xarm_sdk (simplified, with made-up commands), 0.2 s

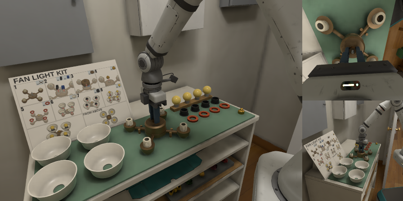R 523 -108 78, 0 0 -100, -86 51 0, 21. Base. Camera 216 378 429, 49 -76 -43, -85 -52 -7
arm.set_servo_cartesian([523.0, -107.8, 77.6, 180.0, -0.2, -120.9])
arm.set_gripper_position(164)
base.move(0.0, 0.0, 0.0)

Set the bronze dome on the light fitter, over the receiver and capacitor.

arm.set_servo_cartesian([523.0, -107.7, 76.9, 180.0, -0.3, -120.9])
arm.set_gripper_position(0)
base.move(0.1, 0.0, 0.0)
